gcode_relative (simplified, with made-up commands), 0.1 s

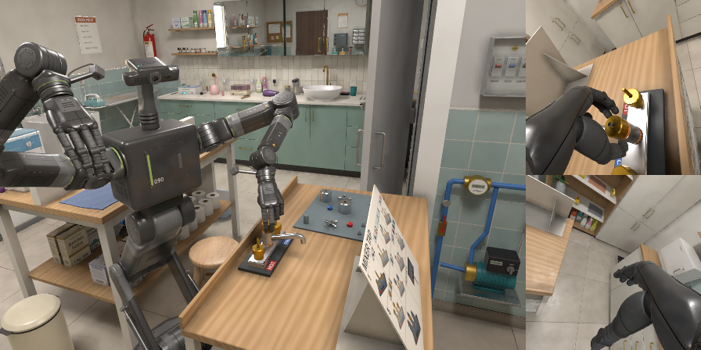R 368 -342 465, 0 0 -100, 100 0 0, 96, tips 15 -12 123, 21 106 124, 4 106 125, -13 107 122, -28 104 102. L 397 143 114, 3 -2 -100, -81 59 -4, 46, tips 15 -16 124, 24 -77 125, 7 -77 125, -10 -40 66, -21 -39 59. Base. Camera 1116 -592 703, -65 66 -37, 72 69 -4

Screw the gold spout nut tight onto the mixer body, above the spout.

T1 G91 G1 X-0.1 Y0.3 Z0.1
T2 G91 G1 X0.0 Y0.0 Z0.0 A0.1 B0.2 C10.2 S45.9
